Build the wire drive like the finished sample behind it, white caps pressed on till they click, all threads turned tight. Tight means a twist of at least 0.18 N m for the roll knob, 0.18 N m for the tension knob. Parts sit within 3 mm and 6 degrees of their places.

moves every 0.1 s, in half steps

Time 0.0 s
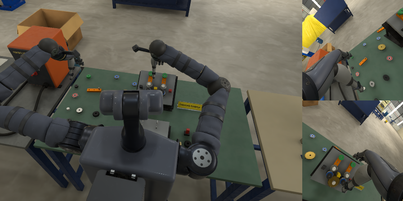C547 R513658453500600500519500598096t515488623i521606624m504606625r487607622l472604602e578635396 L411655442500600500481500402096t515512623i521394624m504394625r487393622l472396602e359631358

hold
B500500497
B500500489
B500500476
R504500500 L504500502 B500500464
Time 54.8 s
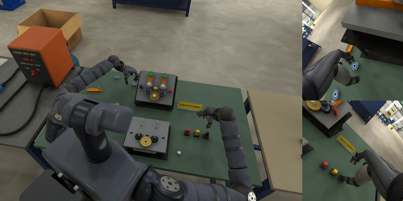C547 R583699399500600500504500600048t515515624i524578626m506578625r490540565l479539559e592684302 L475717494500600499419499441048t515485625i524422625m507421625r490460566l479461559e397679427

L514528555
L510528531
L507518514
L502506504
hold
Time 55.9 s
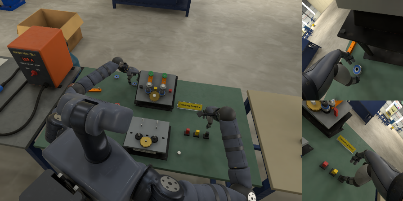C547 R583699399500600500504500600048t515515624i524578626m506578625r490540565l479539559e592684302 L479724501500600500419500441048t515485625i524422625m507421625r490460566l479461559e407681429

L502524500
L500518500
L500510500
hold
hold
Lt500496500i499504500m500504500
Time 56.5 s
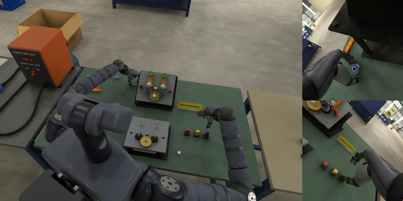C547 R583699398500600500504500600048t515515624i524578626m506578625r490540565l479539559e592684302 L479729501500600500419500441048t515485625i524422625m507421625r490460566l479461559e408682428

Lt500495500i499505500m500505500
Lt500495500i500505500m500505500
Lt500495500i500505500m500505500
Lt500495500i500505500m500505500
Lt500495500i500505500m500505500
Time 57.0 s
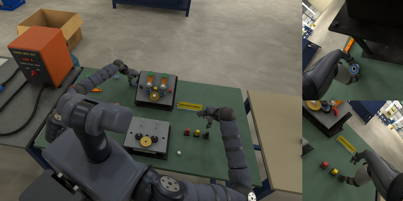C547 R583699398500600500504500600048t515515624i524578626m506578625r490540565l479539559e592684302 L479729501500600500419500441035t515479625i524430625m506429625r490460566l479461559e408682428

Lt500494499i500505500m500505500
Lt500498499i500501500m500501500
Lt500491498i499503499m500503499r500500499l500500499
Lt501484496i499506498m500506497r500500497l500500497
L500496500t501480495i499509498m499508497
L500478500i499509498r500500497l501500497
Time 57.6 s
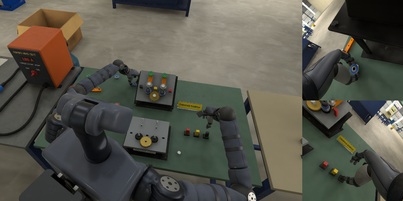C547 R583699398500600500504500600048t515515624i524578626m506578625r490540565l479539559e592684302 L479729501500600500419500441030t515477624i524432625m507432625r490460564l479461557e408682428

L500454500m500508497r500500497
L500432500500506500500i499510497r500500497l501499498
L500416500500510500500r500500497l500500498
L500402500500514500500
L500394500500516500500t502481496i498509498r500499497l500500498
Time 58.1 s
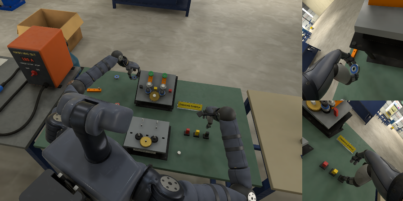C547 R583699399500600500504500600048t515515624i524578626m506578625r490540565l479539559e592684302 L479714501500600500416500445029t515476624i524432625m506432625r490460560l479460554e408676431

L500392500500518500500
L500392498500520500500
L500390498500520500500t503481495r499499498l500499499
L502390494500518500500e525436512
L506398477500518500500
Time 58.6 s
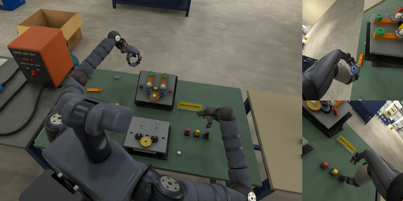C547 R583699399500600500504500600048t515515624i524578626m506578625r490540565l479539559e592684302 L480682501500600500408500462029t516476625i524431625m507432625r490459557l478459552e413661434

L513414453500518500500t502482495i499510497r500498499l500499499
L521448426500518500500
L525482408498518500500
L527510400498520500500
L529522398498518500500
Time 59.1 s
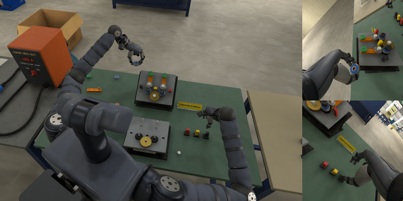C547 R583699398500600500504500600048t515515624i524578626m506578625r490540565l479539559e592684302 L484670484500600500403500477029t516476624i524432625m507432625r490457556l478458551e409661434

L529526398498518500500e471526492
L529528398498518500500
L529528398498518500500
L529528396498520500500
L529526398498520500500
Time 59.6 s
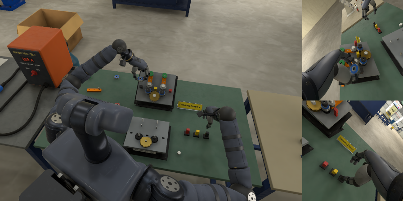C547 R583699398500600500504500600048t515515624i524578626m506578625r490540565l479539559e592684302 L492677456500600500400500493029t516476624i524432625m507432625r490457556l478458551e404668432

L529526398498518498500
L529524398500518498500
L529526398500518500500
L531526398498518500500
L529526400498518500500
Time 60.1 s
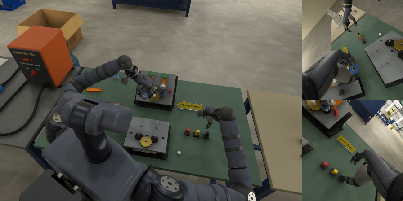C547 R583699399500600500504500600048t515515624i524578626m506578625r490540565l479539559e592684302 L500684429500600501401500511029t516476624i524432625m507432625r490457556l478458551e407674431

L529524400498520500500
L529524398498520500500
L529524398500518500500
L529526400500518500500
L527526402500518500500
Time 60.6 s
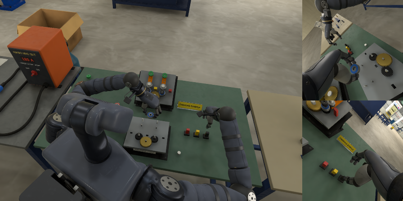C547 R583699399500600500504500600048t515515624i524578626m506578625r490540565l479539559e592684302 L508692399500600500404500529029t516476624i524432625m507432625r490457556l478458551e419679431

L525526406500518500500
L522530420500514498500
L518534439498510498500
L510536465498506500500
L501534488
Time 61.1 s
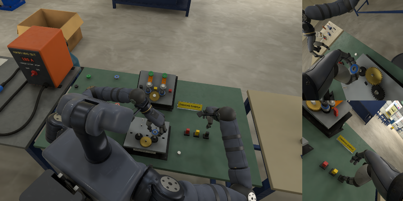C547 R583699398500600500504500600048t515515624i524578626m506578625r490540565l479539559e592684302 L513700381500600500408500540029t516476624i524432625m507432625r490457556l478458551e430685428

L498522498
hold
hold
hold
L502500502
L502502502
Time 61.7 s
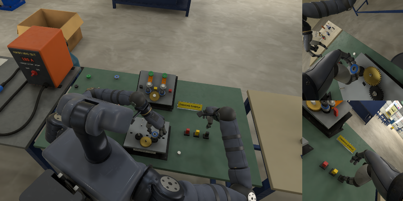C547 R583699398500600500504500600048t515515624i524578626m506578625r490540565l479539559e592684302 L513703380500600500408500540029t516476624i524432625m507432625r490457556l478458551e429687427

L502504500
L500506500
L500508500
L500508500
L500512500
